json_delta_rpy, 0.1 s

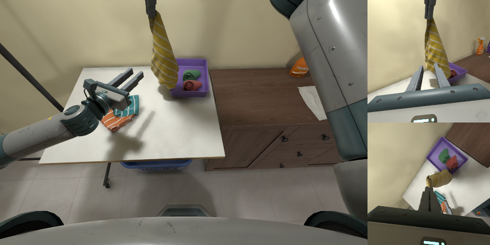R 718 109 1209, 31 14 -94, -80 -50 -34, 2. L 617 184 1040, 91 -41 -12, -41 -91 0, 36. Base. Head 0 56. Camera 127 2 1445, 56 0 -83, 0 -100 0

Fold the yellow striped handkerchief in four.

{"right": {"position": {"x": -1.4, "y": -0.8, "z": -0.3}, "rotation": {"roll": -1.2, "pitch": 0.2, "yaw": 2.5}, "grip": 0.00}}
